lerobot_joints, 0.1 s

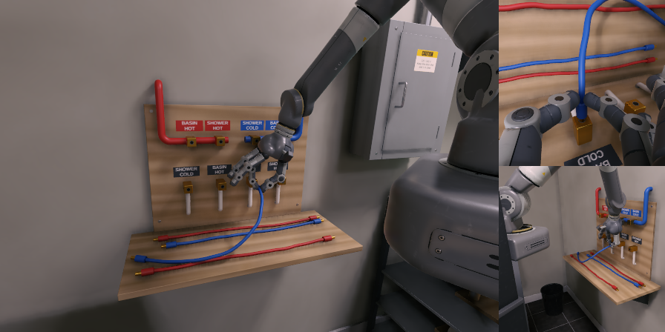R joints 57 44 38 113 -22 26 -76, 585 -161 174, 28 21 -93, 53 77 34, 4, tips 0 -15 175, 30 94 176, 0 12 177, -30 95 177. Torso joints 858. Camera 111 442 435, 63 -73 -25, -75 -66 3
{"j1.pos": 57.2, "j2.pos": 43.7, "j3.pos": 37.7, "j4.pos": 112.6, "j5.pos": -22.3, "j6.pos": 25.9, "j7.pos": -76.5, "grip.pos": 3, "thumb_x.pos": 0.0, "thumb_y.pos": -15.2, "thumb_z.pos": 175.5, "index_x.pos": 30.3, "index_y.pos": 94.2, "index_z.pos": 176.0, "middle_x.pos": 0.0, "middle_y.pos": 12.3, "middle_z.pos": 177.1, "ring_x.pos": -30.3, "ring_y.pos": 94.8, "ring_z.pos": 176.7, "t1.pos": 858.2}

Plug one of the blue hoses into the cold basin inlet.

{"j1.pos": 57.2, "j2.pos": 43.8, "j3.pos": 37.7, "j4.pos": 112.4, "j5.pos": -22.4, "j6.pos": 25.8, "j7.pos": -76.5, "grip.pos": 0, "thumb_x.pos": 0.0, "thumb_y.pos": 4.8, "thumb_z.pos": 166.5, "index_x.pos": 30.3, "index_y.pos": 94.4, "index_z.pos": 176.0, "middle_x.pos": 0.0, "middle_y.pos": -16.7, "middle_z.pos": 162.1, "ring_x.pos": -30.3, "ring_y.pos": 94.7, "ring_z.pos": 176.8, "t1.pos": 858.2}
